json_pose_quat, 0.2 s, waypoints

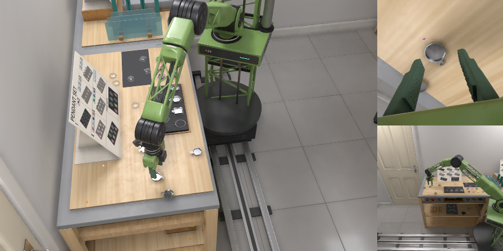R 1052 -2 50, -1 0 -100, -100 -3 1, 55. Base. Camera 1859 461 1359, -61 -24 -75, -34 94 -3
{"arm": {"position": [1.052, -0.002, 0.050], "rotation": [0.003, 0.718, -0.696, -0.003], "gripper": 0.055}, "base": [0.000, 0.000, 0.000]}

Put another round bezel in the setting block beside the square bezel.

{"arm": {"position": [1.063, 0.000, 0.046], "rotation": [-0.002, 0.751, -0.661, -0.001]}}
